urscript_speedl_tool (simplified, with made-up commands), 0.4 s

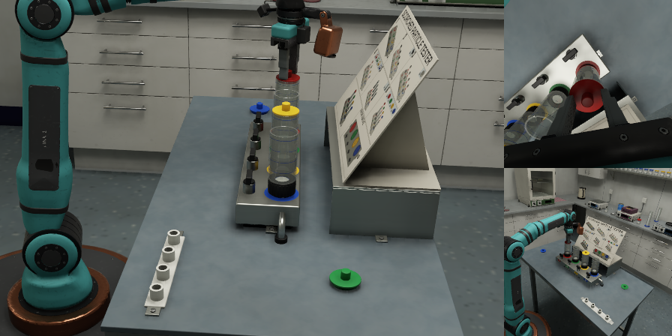R 99 537 1627, 0 100 0, 48 0 87, 40. Base. Camera 753, 1 44 90, 100 -2 0

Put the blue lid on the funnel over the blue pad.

speedl(in_tool([0.019, 0.021, -0.079, 0.00, 0.00, 0.00]), a=5)
rq_move(162)
set_base([0.000, 0.000, 0.000])
